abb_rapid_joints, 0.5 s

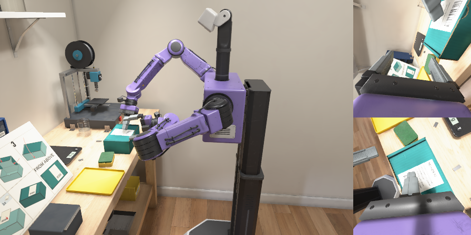R joints 134 10 19 97 35 -35 97, 553 -59 107, 15 56 -82, 97 -25 0, 0. L joints 75 34 78 131 -53 122 -31, 491 54 156, 98 0 -18, -18 -4 -98, 94. Torso joints 783. Base. Camera 121 1158 670, 11 -92 -37, -99 -12 -1
T_ROB_R: MoveAbsJ [134.2,9.6,19.2,96.7,34.6,-35.1,97.3], vmax, fine, tool0;
T_ROB_R: g_MoveTo 0.0;
T_ROB_L: MoveAbsJ [75.1,34.0,77.7,131.0,-53.2,121.8,-30.6], vmax, fine, tool0;
T_ROB_L: g_MoveTo 94.0;
Set_torso [783.3];
Set_base [0.0,0.0,0.0];

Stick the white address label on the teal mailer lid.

T_ROB_R: MoveAbsJ [132.4,10.9,19.9,100.1,34.0,-30.2,93.2], vmax, fine, tool0;
T_ROB_L: MoveAbsJ [75.0,34.0,77.6,131.0,-53.2,121.7,-30.5], vmax, fine, tool0;
